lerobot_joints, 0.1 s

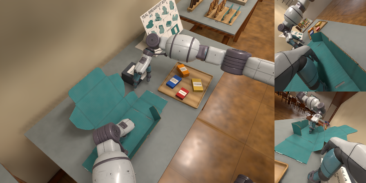R joints 94 16 -62 40 107 -79 -78, 885 -47 52, -7 18 -98, -4 98 18, 57, tips 38 3 153, 21 107 155, 9 54 91. L joints 72 54 -53 95 91 -61 -60, 718 259 21, 17 2 -98, -13 99 0, 69, tips 19 4 153, 18 -117 154, 9 -54 91. Torso joints 445. Base. Camera 375 534 942, 42 -45 -79, -73 -69 1
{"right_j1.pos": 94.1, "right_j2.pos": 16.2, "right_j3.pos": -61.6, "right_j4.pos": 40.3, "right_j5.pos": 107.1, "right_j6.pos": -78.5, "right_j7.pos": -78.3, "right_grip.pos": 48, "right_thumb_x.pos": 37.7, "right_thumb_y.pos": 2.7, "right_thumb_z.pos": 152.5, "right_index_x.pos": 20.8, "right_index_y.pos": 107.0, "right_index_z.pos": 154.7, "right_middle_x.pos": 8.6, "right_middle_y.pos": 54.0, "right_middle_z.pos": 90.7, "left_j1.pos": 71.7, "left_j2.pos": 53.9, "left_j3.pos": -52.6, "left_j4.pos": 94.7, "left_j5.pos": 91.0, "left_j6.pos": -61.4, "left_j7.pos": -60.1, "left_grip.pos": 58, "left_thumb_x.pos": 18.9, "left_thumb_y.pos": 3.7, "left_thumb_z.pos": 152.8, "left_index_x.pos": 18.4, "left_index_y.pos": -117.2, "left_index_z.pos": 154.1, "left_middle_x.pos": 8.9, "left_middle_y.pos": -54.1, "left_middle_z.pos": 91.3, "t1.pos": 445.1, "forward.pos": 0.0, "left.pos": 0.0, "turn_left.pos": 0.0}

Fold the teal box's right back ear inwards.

{"right_j1.pos": 99.9, "right_j2.pos": 3.4, "right_j3.pos": -61.8, "right_j4.pos": 13.0, "right_j5.pos": 107.5, "right_j6.pos": -85.1, "right_j7.pos": -90.8, "right_grip.pos": 36, "right_thumb_x.pos": 13.7, "right_thumb_y.pos": 11.7, "right_thumb_z.pos": 152.5, "right_index_x.pos": 21.4, "right_index_y.pos": 106.6, "right_index_z.pos": 154.6, "right_middle_x.pos": 8.5, "right_middle_y.pos": 54.4, "right_middle_z.pos": 93.3, "left_j1.pos": 71.7, "left_j2.pos": 52.1, "left_j3.pos": -54.2, "left_j4.pos": 91.6, "left_j5.pos": 90.4, "left_j6.pos": -62.9, "left_j7.pos": -62.3, "left_grip.pos": 55, "left_thumb_x.pos": 21.0, "left_thumb_y.pos": 0.5, "left_thumb_z.pos": 153.6, "left_index_x.pos": 21.5, "left_index_y.pos": -116.0, "left_index_z.pos": 154.9, "left_middle_x.pos": 8.9, "left_middle_y.pos": -54.1, "left_middle_z.pos": 91.4, "t1.pos": 443.5, "forward.pos": 0.0, "left.pos": 0.1, "turn_left.pos": 0.0}
